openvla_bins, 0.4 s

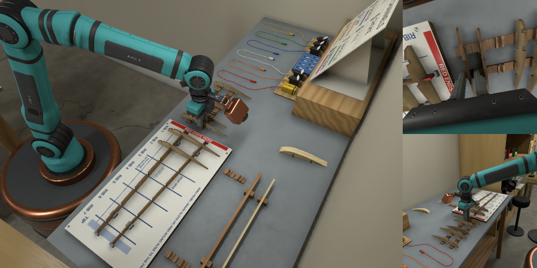R 3 -47 1065, 4 63 77, 55 -66 51, 20. Camera 823, -4 -63 -77

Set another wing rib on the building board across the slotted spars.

128 127 128 128 128 128 10
